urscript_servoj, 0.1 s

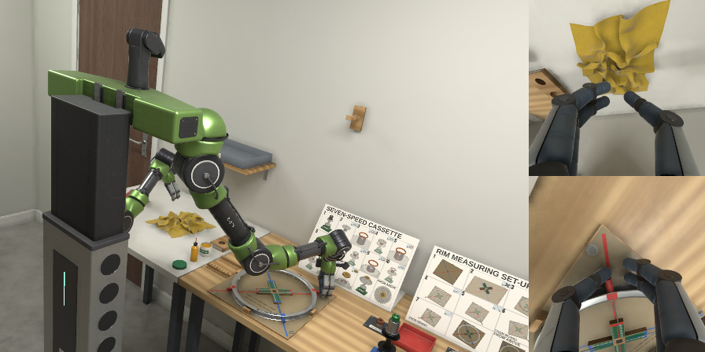R joints 27 30 69 28 -90 109, 606 -455 19, -13 -12 -98, -68 -71 18, 16, tips 0 -16 145, 12 17 147, -12 17 146. L joints 12 6 123 -24 -90 -121, 543 341 154, 36 -11 -93, 31 95 0, 18, tips 0 18 145, 12 -17 147, -12 -17 147. Torso joints 625. Base. Camera -751 -993 914, 79 52 -31, 59 -80 16
servoj([0.4699, 0.5267, 1.2023, 0.4969, -1.5648, 1.9083]) # right
rq_move(223) # right
set_thumb([0.000, -0.016, 0.145]) # right
set_index([0.012, 0.017, 0.147]) # right
set_middle([-0.012, 0.017, 0.146]) # right
servoj([0.2151, 0.1099, 2.1500, -0.4235, -1.5748, -2.1110]) # left
rq_move(218) # left
set_thumb([0.000, 0.018, 0.145]) # left
set_index([0.012, -0.017, 0.147]) # left
set_middle([-0.012, -0.017, 0.147]) # left
set_torso([0.625])
set_base([0.000, 0.000, 0.0000])

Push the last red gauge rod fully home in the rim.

servoj([0.4654, 0.5293, 1.1962, 0.4961, -1.5613, 1.9103]) # right
rq_move(218) # right
set_thumb([0.000, -0.019, 0.146]) # right
set_index([0.012, 0.016, 0.146]) # right
set_middle([-0.012, 0.016, 0.146]) # right
servoj([0.2146, 0.1109, 2.1487, -0.4241, -1.5752, -2.1109]) # left
set_index([0.012, -0.016, 0.147]) # left
set_middle([-0.012, -0.017, 0.146]) # left
set_base([0.000, 0.000, 0.0001])
